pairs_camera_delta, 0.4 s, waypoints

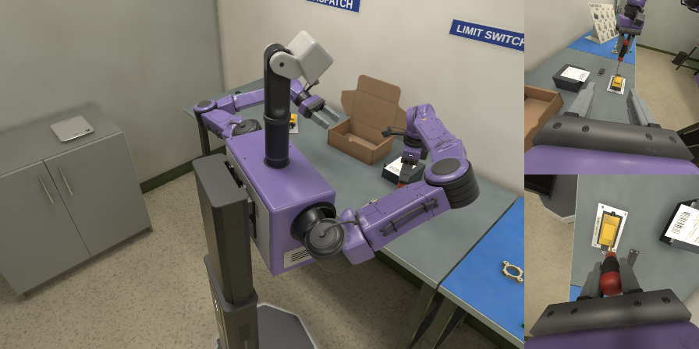R 469 -1 1175, 2 78 63, 41 -58 71, 30. L 256 -199 1337, 70 65 -29, -67 47 -57, 58. Base. Camera 942, -2 -78 -62

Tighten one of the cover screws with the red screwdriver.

R: position x=+0 y=+9 z=+6 rotation rx=+0.2 ry=+5.7 rz=+4.5 grip=-10 | L: position x=+0 y=+0 z=+0 | base forward=+0 left=+0 turn_left=+0.0
